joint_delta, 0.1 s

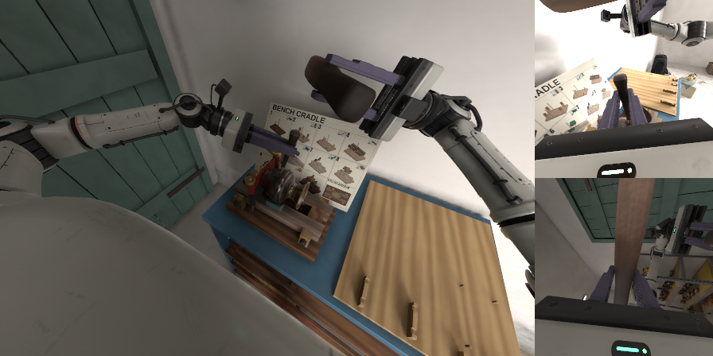R joints 72 5 -56 53 -19 83 20, 451 119 478, -54 79 29, -29 15 -94, 40. L joints 44 77 -49 112 -44 38 125, 487 181 291, 40 -85 -35, -88 -46 12, 18. Torso joints 353. Base. Head 31 47. Camera 138 41 581, 58 35 -74, 52 -86 0

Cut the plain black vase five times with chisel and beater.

R510485502467504522495490 L496496502497506498493482 B500500500
